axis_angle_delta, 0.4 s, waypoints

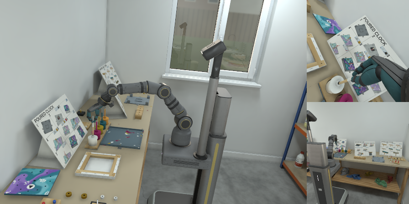R 607 199 991, 0 0 -100, 94 34 0, 0, tips 12 33 105, 17 45 105, 3 46 106. Base. Camera 225 1513 1625, 3 -94 -34, -99 -6 9

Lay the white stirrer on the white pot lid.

position: 0.2 0.1 -0.8; thumb: -0.1 0.4 -0.1; index: 0.0 -0.2 0.0; middle: 0.0 -0.3 -0.1
base: 0.0 0.0 0.0
